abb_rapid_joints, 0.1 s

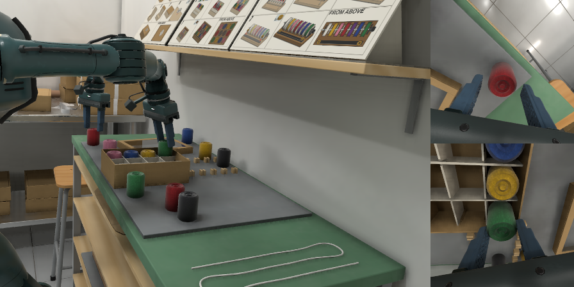R joints 93 -17 -99 58 -94 73 -129, 494 183 100, 24 12 -96, -43 90 1, 41. L joints 85 103 -93 116 -92 83 -127, 294 487 76, -1 0 -100, -64 77 1, 58. Torso joints 386. Base. Camera 274 -961 369, 30 93 -22, 95 -29 9
T_ROB_R: MoveAbsJ [93.0,-16.6,-99.1,57.6,-93.8,72.9,-129.4], vmax, fine, tool0;
T_ROB_R: g_MoveTo 41.2;
T_ROB_L: MoveAbsJ [85.3,102.6,-93.2,115.8,-92.4,83.2,-126.7], vmax, fine, tool0;
T_ROB_L: g_MoveTo 57.5;
Set_torso [386.1];
Set_base [0.0,0.0,0.0];

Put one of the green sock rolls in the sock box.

T_ROB_R: MoveAbsJ [92.0,-16.7,-100.0,57.4,-94.4,71.9,-129.2], vmax, fine, tool0;
T_ROB_R: g_MoveTo 31.4;
T_ROB_L: MoveAbsJ [84.6,102.4,-94.0,115.5,-92.9,81.7,-126.8], vmax, fine, tool0;
